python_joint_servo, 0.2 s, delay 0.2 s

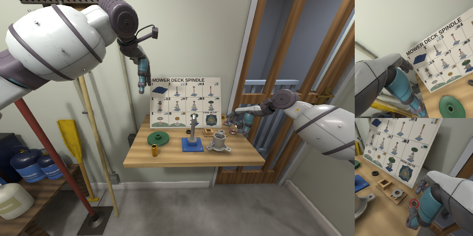R joints 87 58 -34 95 -92 72 -166, 796 -335 23, -13 38 -92, 95 31 0, 29, tips 24 24 133, 25 92 135, 8 54 92. L joints 132 36 -65 96 66 -98 52, 824 120 258, 0 0 -100, -100 0 0, 119, tips 22 14 152, 30 -130 154, 6 -130 154. Torso joints 283. Camera 268 -4 381, 88 -4 -47, -5 -100 0
right.servo_j([1.521, 1.017, -0.598, 1.657, -1.614, 1.253, -2.902])
right.gripper.move(0.029)
right.move_thumb(0.024, 0.024, 0.133)
right.move_index(0.025, 0.092, 0.135)
right.move_middle(0.008, 0.054, 0.092)
left.servo_j([2.305, 0.635, -1.129, 1.672, 1.153, -1.704, 0.913])
left.gripper.move(0.119)
left.move_thumb(0.022, 0.014, 0.152)
left.move_index(0.030, -0.130, 0.154)
left.move_middle(0.006, -0.130, 0.154)
torso.move(0.283)

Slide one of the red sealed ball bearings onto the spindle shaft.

right.servo_j([1.485, 1.018, -0.601, 1.658, -1.622, 1.220, -2.917])
right.move_middle(0.008, 0.054, 0.093)
